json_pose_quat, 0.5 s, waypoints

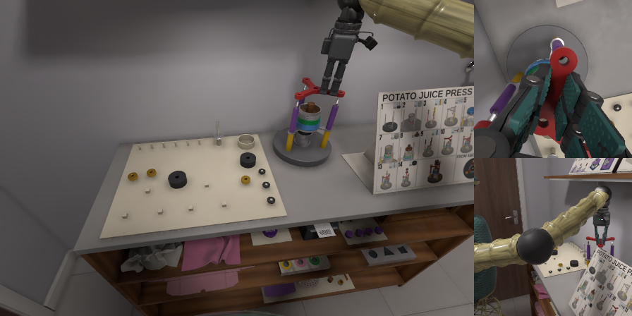R 758 -319 253, -1 0 -100, -90 43 1, 16. Base. Head -3 41. Camera 135 -5 526, 75 -4 -66, -5 -100 0
{"arm": {"position": [0.758, -0.319, 0.253], "rotation": [0.002, 0.534, -0.845, -0.004], "gripper": 0.016}, "base": [0.000, 0.000, 0.000], "head": [-0.049, 0.719]}

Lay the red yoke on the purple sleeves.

{"arm": {"position": [0.761, -0.319, 0.228], "rotation": [0.002, 0.530, -0.848, -0.004], "gripper": 0.007}}
